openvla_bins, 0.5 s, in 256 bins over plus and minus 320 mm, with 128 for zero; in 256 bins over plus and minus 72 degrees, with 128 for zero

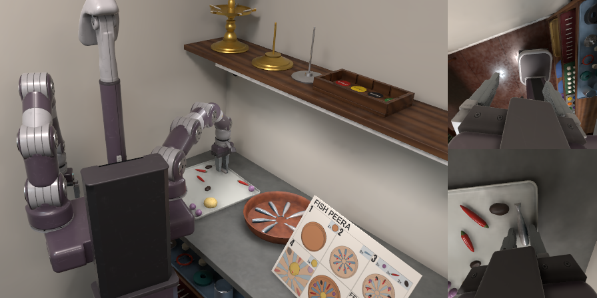R -9 84 2119, -3 88 48, 76 -29 58, 30. L -580 186 1661, -2 88 48, 98 -7 19, 94. Base. Camera 1118, 3 -88 -48

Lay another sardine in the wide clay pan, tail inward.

128 129 128 128 128 128 48 128 128 128 128 128 128 255 128 128 128
